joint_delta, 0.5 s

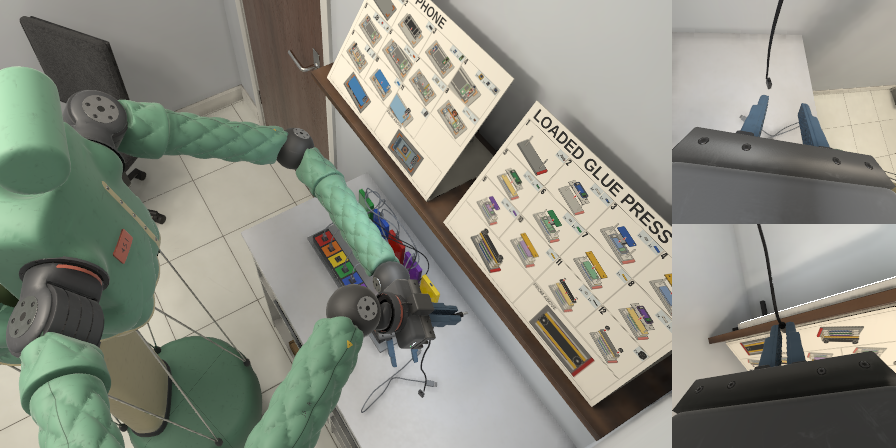R joints 121 64 -113 125 49 -55 -110, 794 -298 664, 86 10 -51, -12 99 0, 8. L joints 55 18 -73 93 70 -52 -19, 750 -228 250, 9 -70 -71, -99 -12 -1, 42. Torso joints 916. Base. Camera 577 -700 1625, 3 54 -84, 100 -9 -3

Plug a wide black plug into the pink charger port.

R501503501501500503497492 L500500500501499500501500 B500500500
